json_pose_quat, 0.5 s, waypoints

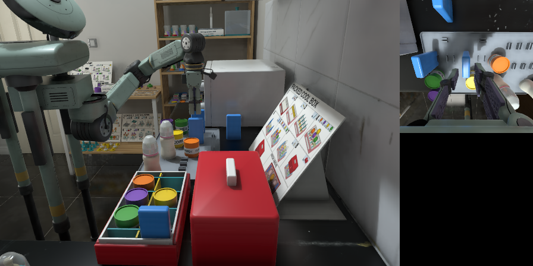R 611 61 156, 0 0 -100, -17 -98 0, 34. Base. Camera 514 -997 451, 10 93 -35, 99 -12 -3
{"arm": {"position": [0.611, 0.061, 0.156], "rotation": [0.001, 0.996, -0.088, -0.001], "gripper": 0.034}, "base": [0.000, 0.000, 0.000]}

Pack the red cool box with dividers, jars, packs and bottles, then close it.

{"arm": {"position": [0.611, 0.060, 0.091], "rotation": [0.001, 0.997, -0.083, 0.000]}}
